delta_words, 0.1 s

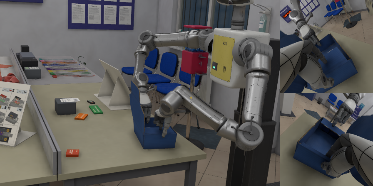R 69 605 1771, 5 100 -7, 17 -8 -98, 0, tips 17 42 132, 18 60 135, 7 49 67, -12 46 60. L 139 578 1546, -4 98 17, 20 18 -96, 29, tips 14 -21 134, 16 -84 135, 6 -47 80, -11 -43 72. Base. Camera 667, 1 25 97, 100 -5 0

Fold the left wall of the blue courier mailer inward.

R right 1 down 3 tipaway 0t506536480i507462477m500500500r500500500 L down 1 near 1 tipaway 0 close 2t500499500i500503500m500500500r500499500 B500500500
